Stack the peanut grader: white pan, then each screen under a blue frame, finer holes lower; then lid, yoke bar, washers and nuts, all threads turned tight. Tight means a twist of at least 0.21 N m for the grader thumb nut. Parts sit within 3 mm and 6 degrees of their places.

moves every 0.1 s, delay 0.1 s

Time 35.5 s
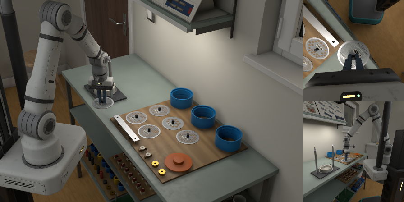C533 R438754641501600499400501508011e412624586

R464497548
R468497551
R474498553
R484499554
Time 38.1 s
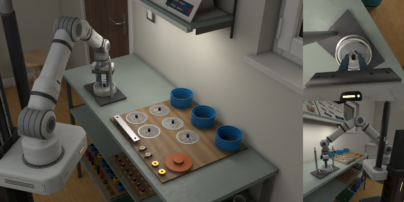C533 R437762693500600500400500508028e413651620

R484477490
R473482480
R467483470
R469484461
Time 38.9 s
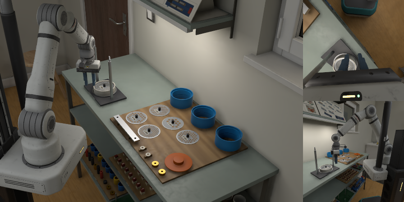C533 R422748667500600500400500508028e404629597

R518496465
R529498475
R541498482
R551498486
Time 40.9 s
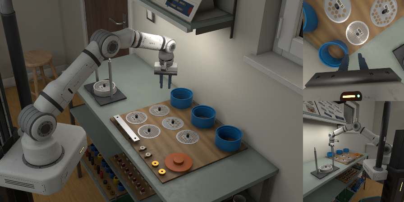C533 R519748663499600500400499508028e452659603

hold
hold
hold
hold
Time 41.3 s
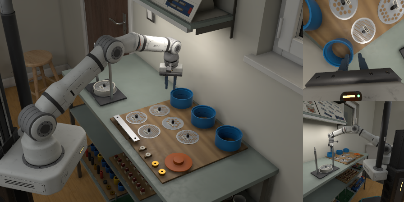C533 R523750664500600500400500508028e456666604

hold
R503508501
R505516502
R505523502
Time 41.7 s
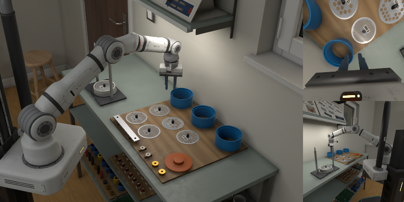C533 R524752664500600500400500508028e456667605

R503522501
R501518500
R501513500
R500507500
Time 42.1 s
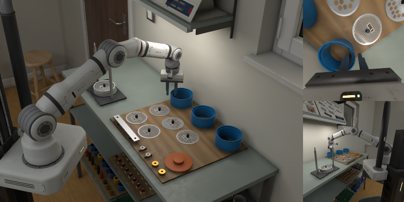C533 R525761665500600500400500508028e459672606

hold
hold
R500500500500500499472
R500500500
R500500500500500500500
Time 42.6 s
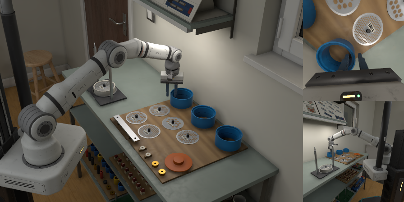C533 R525761665501600500400501508024e458672606

hold
R500500500
hold
R499499500
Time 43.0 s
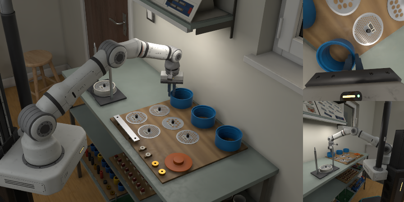C533 R525761665500600500400500508009e459672606

R499492500
R500485500
R500480500
R500482500
R500488500
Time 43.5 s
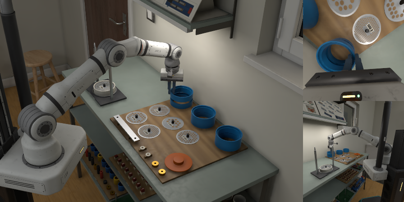C533 R525757665500600500400500508009e458671606

hold
hold
hold
R485496497
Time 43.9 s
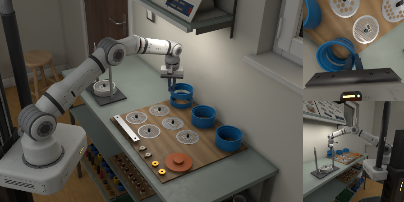C533 R525754665500600500400500508009e458669605

R470493494
R453491491
R446493490
R442495489
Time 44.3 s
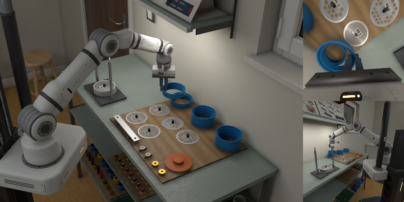C533 R509752662501600500400501508009e448654602

R441495489
R440495489
R441496489
R441496490
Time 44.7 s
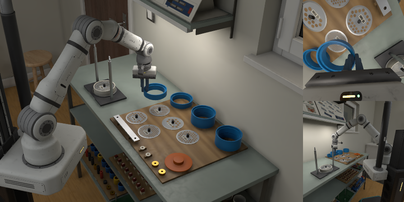C533 R488750658501600500400501508009e438643599

R441496490
R441496491
R441497491
R441497493
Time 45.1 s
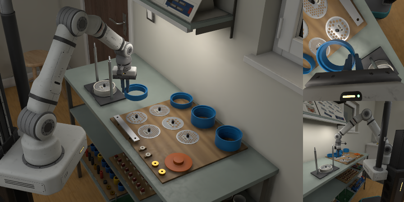C533 R462748653501600500400501508009e421631592

R440497495
R440497499
R441497503
R443497510
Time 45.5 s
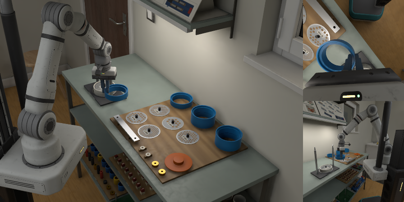C533 R441748652501600500400501508009e412627590

R445497518
R451498529
R459500540
R472501549500500501500
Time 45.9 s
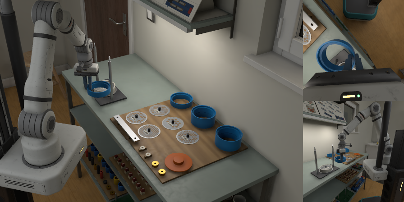C533 R419747660501600500400501508009e403626591

R485503554
R502506555
R515509552
R524512545
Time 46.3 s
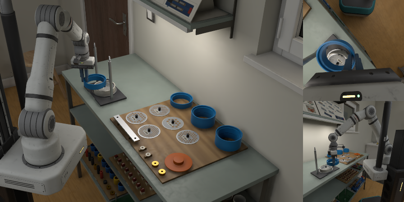C533 R415748681500600499400500508009e401634605

R526515536
R519520522
R510522510
R503519503
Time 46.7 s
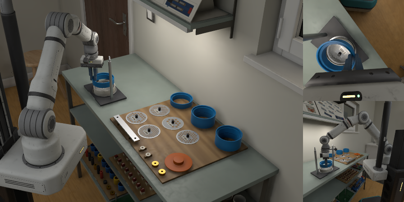C533 R423757694500600499400500508009e406647618

R501513501
R500507500
R500502499
hold
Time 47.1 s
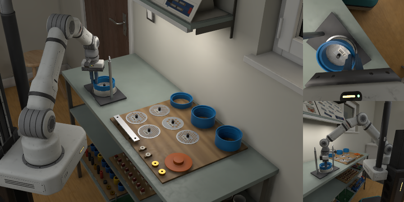C533 R424760694501600500400501508009e407649619

hold
R500500500500500500519
hold
R500500500
hold
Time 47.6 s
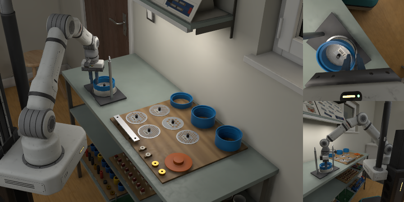C533 R424760694501600500400501508022e406648619

R500498500
R500489500
R500479497
R499478487
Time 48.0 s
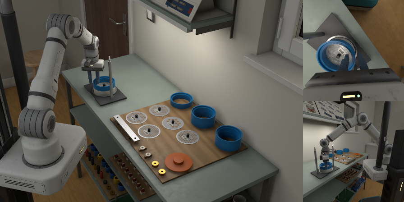C533 R424759694501600500400501508028e406648619

R498484474
R498489459
R498489449
R498490444
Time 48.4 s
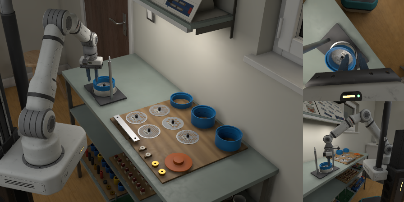C533 R423752685501600500400501508028e405639611

R499491445
R504494453
R512497462
R525501472
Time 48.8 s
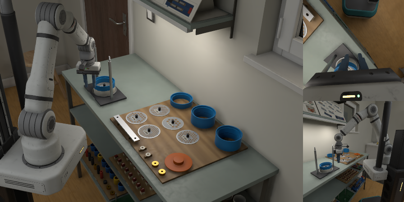C533 R424748662501600501400501508028e405627593

R538503480
R548504487
R554505491
R556505493
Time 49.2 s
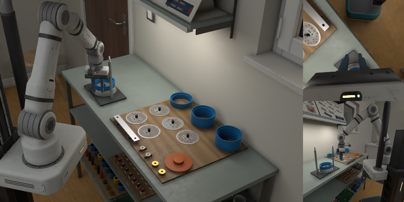C533 R439749655500600500400500508028e413628592

R557505493
R557505493
R557506494
R557506494
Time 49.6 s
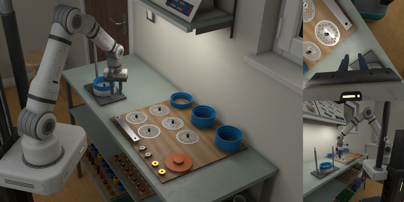C533 R462751652500600500400500508028e424632593

R557507494
R557507494
R556507495
R556508495
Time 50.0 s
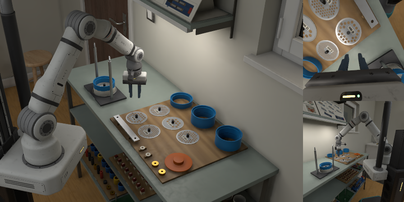C533 R482754650500600500400500508028e434638595

R554509495
R545511495
R533511497
R517508499
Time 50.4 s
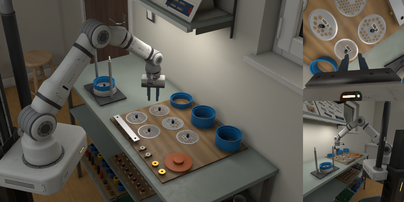C533 R505758648499600500400499508028e448649596

hold
R500500500
hold
hold
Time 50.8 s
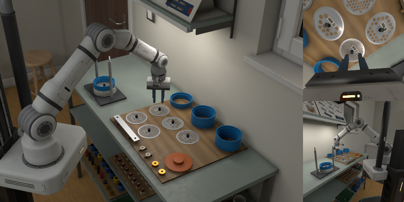C533 R508760648500600500400500508028e449650596

hold
R502508500
R504517500
R505523500
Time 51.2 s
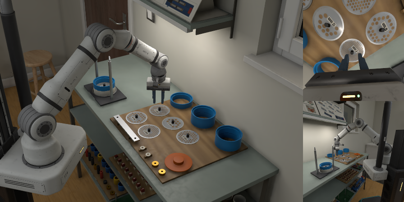C533 R508761648500600500400500508028e449650597

R503523501
R501518501
R500514500
R500507500
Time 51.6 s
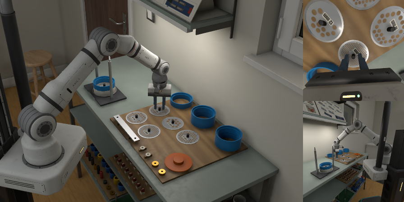C533 R509770648500600500400500508028e452655599

hold
hold
R500500500500500500472
hold
hold
